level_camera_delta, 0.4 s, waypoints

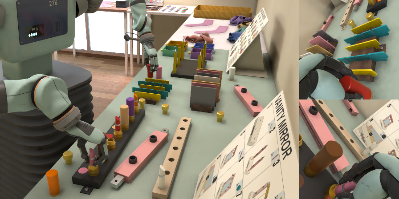R -130 452 591, -3 100 1, 99 4 -15, 11, tips 12 24 105, 20 48 106, 5 46 104. L 10 444 1230, 0 100 0, -52 0 85, 19, tips 13 -24 105, 20 -55 106, 5 -55 105. Base. Camera 513, 1 43 90, 100 -1 0

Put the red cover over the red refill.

R499489500500500500525t501489500i500516500m500517501 L540463424500500500485t501488497i499507498m500505498 B500500500
